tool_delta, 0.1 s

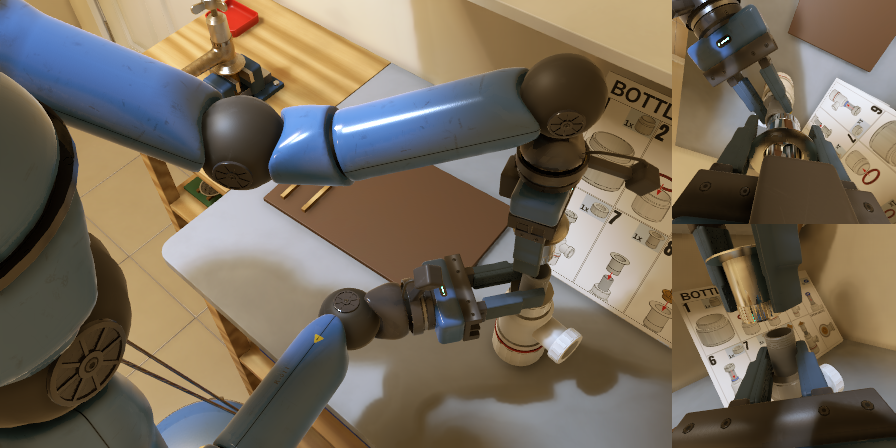R 170 722 448, 99 0 17, 17 1 -99, 31. L 174 653 462, 4 100 0, 48 -2 88, 62. Camera 884, -7 79 61, 100 9 0

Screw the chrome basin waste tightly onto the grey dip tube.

R500500500500500500489 L492491507501503490489
